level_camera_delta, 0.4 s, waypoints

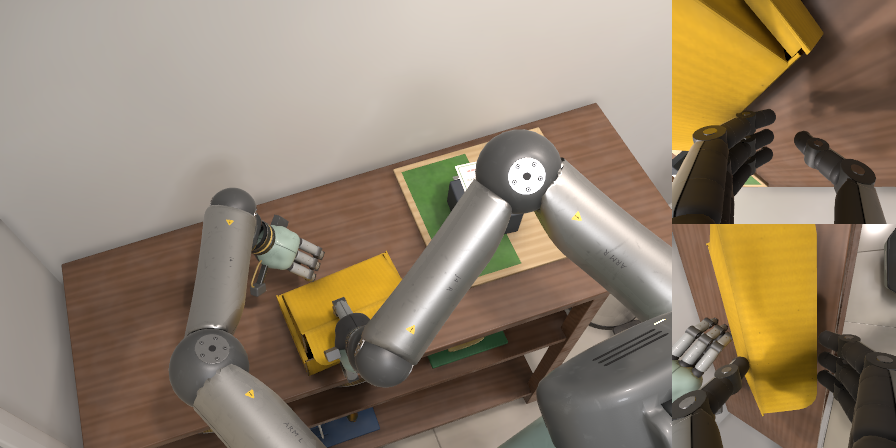R -44 1091 428, -19 87 44, 32 48 -81, 71, tips 0 -46 145, 23 43 147, 0 43 147, -23 43 146. L -134 1160 608, 40 90 14, -84 30 44, 20, tips 0 20 145, 23 -17 146, 0 -18 147, -23 -18 147. Base. Camera 1226, -5 86 51, 100 6 0

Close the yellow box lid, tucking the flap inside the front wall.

R495480506488498495498t500501500i500500500m500499500r500500500 L500500499500500500500t500500500i500499500m500501500r500500500 B500500500
